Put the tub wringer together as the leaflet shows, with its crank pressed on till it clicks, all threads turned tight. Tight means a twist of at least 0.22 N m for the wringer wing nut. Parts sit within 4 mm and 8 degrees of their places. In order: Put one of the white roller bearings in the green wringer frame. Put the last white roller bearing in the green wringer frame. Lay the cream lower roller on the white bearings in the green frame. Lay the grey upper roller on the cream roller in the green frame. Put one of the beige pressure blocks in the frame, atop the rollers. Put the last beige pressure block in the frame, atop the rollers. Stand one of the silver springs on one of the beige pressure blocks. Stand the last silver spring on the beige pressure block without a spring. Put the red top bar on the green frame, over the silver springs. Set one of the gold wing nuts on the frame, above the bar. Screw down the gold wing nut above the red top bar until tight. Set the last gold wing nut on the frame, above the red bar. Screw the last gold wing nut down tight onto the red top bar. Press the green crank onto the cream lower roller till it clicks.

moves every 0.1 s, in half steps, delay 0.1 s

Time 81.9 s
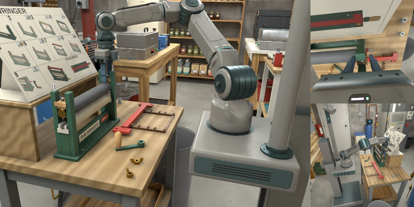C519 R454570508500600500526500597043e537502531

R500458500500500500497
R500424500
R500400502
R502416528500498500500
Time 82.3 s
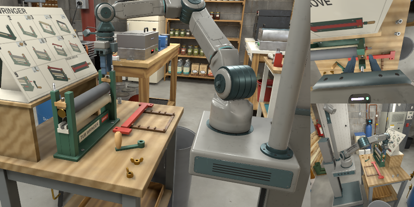C519 R453560508500600500526500597040e538499529

R504458564
R505516594500496500500
R507558604500496500500e513544543
R507582604500494500500e511556549
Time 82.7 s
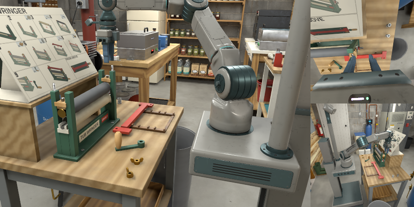C519 R454554521500600500524500597040e541497529

R507586606e509558545
R505586604500496500500
R505586604502496500500
R507588604502494500500
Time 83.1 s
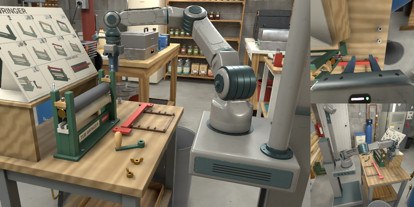C519 R456574545501600500520500598040e543512540

R507586602500494500500
R506590586500492500500
R503594566502490502500
R503584538502488502500
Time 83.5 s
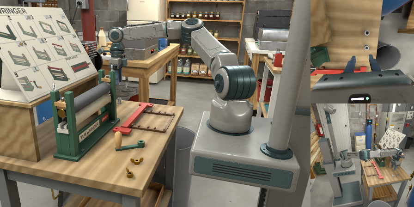C519 R457592562501600500515500599040e542524545

R501564518500490500500
R500536504500492500500
hold
R500500500
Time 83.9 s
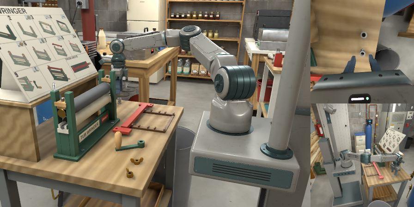C519 R457601565500600500509500600040e542529547

hold
R500502500
R500520500e496498498
R500544500500502500500e492502499
R498556502
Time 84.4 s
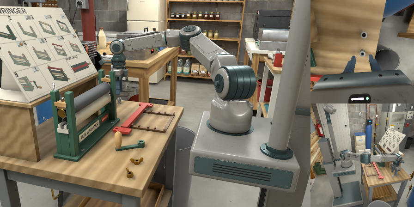C519 R458603565500600500509500600040e542529547

R498556500
R500538502
R500516500
hold
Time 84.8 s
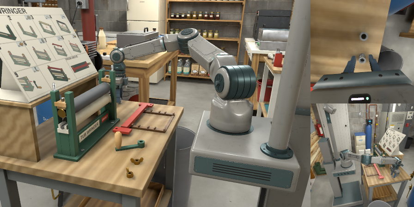C519 R457613565500600500510500600040e540533547

R500500500500500500476
hold
hold
hold
